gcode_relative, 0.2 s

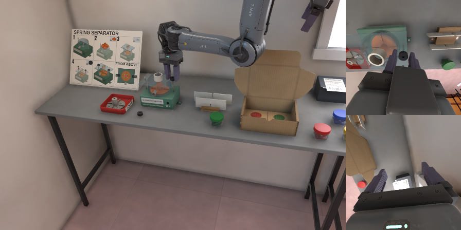R 304 -57 335, 28 19 -94, 89 -43 17, 94. L 339 496 137, 0 0 -100, -59 -81 0, 33. Base. Camera -763 559 697, 82 -4 -57, -9 -99 -7

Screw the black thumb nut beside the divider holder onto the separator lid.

T2 G91 G1 X0.0 Y0.0 Z0.0 A0.2 B0.0 C24.0 S33.4
